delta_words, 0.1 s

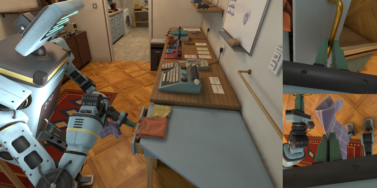R -203 577 620, 5 93 37, -12 37 -92, 3. L -85 798 827, 85 51 -17, -50 86 10, 10. Base. Camera 1459, -2 55 84, 100 4 0

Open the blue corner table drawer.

R right 0 tipaway 0 close 3 L left 4 tipaway 0 close 10 B500500500
